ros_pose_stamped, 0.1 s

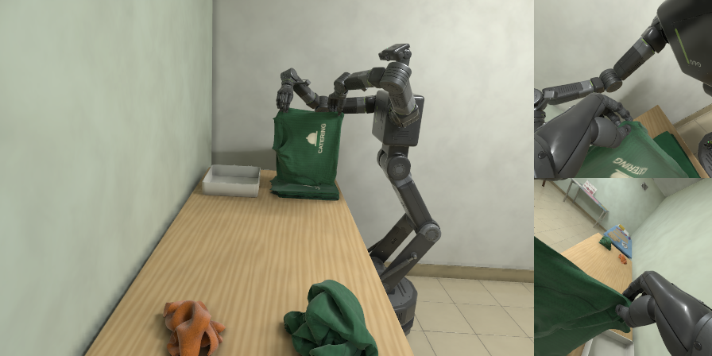R 547 57 425, 8 27 -96, 4 96 28, 3, tips 15 41 123, 16 60 126, 3 58 125, -13 53 122, -27 53 110. L 290 61 425, 1 -28 -96, -3 96 -28, 0, tips 19 -44 122, 29 -57 126, 3 -58 125, -13 -52 122, -27 -53 109. Base. Camera 581 2065 678, 2 -96 -29, -100 -4 5
right_pose: {position: {x: 0.5467, y: 0.0569, z: 0.4254}, orientation: {x: 0.025, y: 0.989, z: 0.138, w: 0.035}}
right_gripper: {position: 0.0027}
right_thumb: {thumb_x: 0.0155, thumb_y: 0.0413, thumb_z: 0.1228}
right_index: {index_x: 0.0159, index_y: 0.0599, index_z: 0.1257}
right_middle: {middle_x: 0.0033, middle_y: 0.0579, middle_z: 0.1250}
right_ring: {ring_x: -0.0128, ring_y: 0.0527, ring_z: 0.1217}
right_little: {little_x: -0.0274, little_y: 0.0534, little_z: 0.1095}
left_pose: {position: {x: 0.2905, y: 0.0614, z: 0.4252}, orientation: {x: -0.016, y: 0.990, z: -0.141, w: 0.002}}
left_gripper: {position: 0.0000}
left_thumb: {thumb_x: 0.0186, thumb_y: -0.0443, thumb_z: 0.1222}
left_index: {index_x: 0.0286, index_y: -0.0574, index_z: 0.1256}
left_middle: {middle_x: 0.0031, middle_y: -0.0575, middle_z: 0.1254}
left_ring: {ring_x: -0.0130, ring_y: -0.0520, ring_z: 0.1217}
left_little: {little_x: -0.0272, little_y: -0.0530, little_z: 0.1093}
base: {forward: 0.0000, left: 0.0000, turn_left: 0.000}

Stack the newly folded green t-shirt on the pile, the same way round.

right_pose: {position: {x: 0.5466, y: 0.0819, z: 0.4017}, orientation: {x: 0.024, y: 0.992, z: 0.122, w: 0.036}}
right_gripper: {position: 0.0000}
right_thumb: {thumb_x: 0.0202, thumb_y: 0.0738, thumb_z: 0.1047}
right_index: {index_x: 0.0200, index_y: 0.0358, index_z: 0.1156}
right_middle: {middle_x: 0.0049, middle_y: 0.0481, middle_z: 0.1203}
right_ring: {ring_x: -0.0126, ring_y: 0.0519, ring_z: 0.1214}
right_little: {little_x: -0.0273, little_y: 0.0534, little_z: 0.1095}
left_pose: {position: {x: 0.2902, y: 0.0853, z: 0.4016}, orientation: {x: -0.012, y: 0.992, z: -0.124, w: 0.001}}
left_thumb: {thumb_x: 0.0203, thumb_y: -0.0746, thumb_z: 0.1042}
left_index: {index_x: 0.0195, index_y: -0.0371, index_z: 0.1161}
left_middle: {middle_x: 0.0043, middle_y: -0.0473, middle_z: 0.1203}
left_ring: {ring_x: -0.0129, ring_y: -0.0514, ring_z: 0.1217}
base: {forward: 0.0000, left: 0.0002, turn_left: 0.000}
